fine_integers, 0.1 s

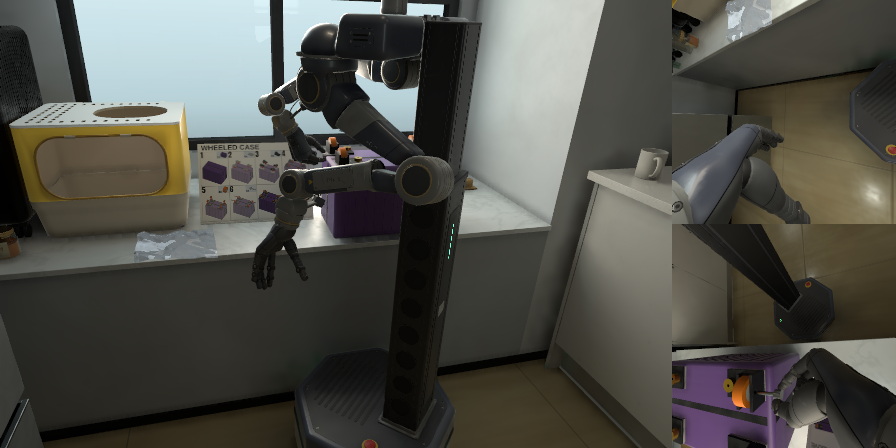R 331 -184 972, -24 -87 -42, -40 48 -78, 4, tips 15 32 124, 16 59 126, 6 44 70, -10 41 62, -21 40 56. L 127 306 812, -44 26 -86, -90 -4 44, 96, tips 15 12 123, 21 -106 124, 4 -106 125, -13 -107 122, -28 -104 102. Base. Camera -446 1074 1392, 45 -79 -41, -86 -51 3
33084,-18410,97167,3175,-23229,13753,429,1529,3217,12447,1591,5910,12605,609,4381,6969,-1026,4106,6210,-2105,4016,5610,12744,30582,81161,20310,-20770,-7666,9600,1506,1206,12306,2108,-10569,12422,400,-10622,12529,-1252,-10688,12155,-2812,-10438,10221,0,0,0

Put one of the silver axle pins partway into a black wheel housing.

32856,-18569,97150,3244,-23004,13803,0,1529,3417,12347,1590,5523,12507,605,4369,6937,-1017,4063,6115,-2055,4017,5593,12759,30600,81152,20316,-20772,-7669,9600,1506,1206,12306,2108,-10568,12423,400,-10622,12529,-1252,-10687,12155,-2812,-10438,10221,2,-3,0
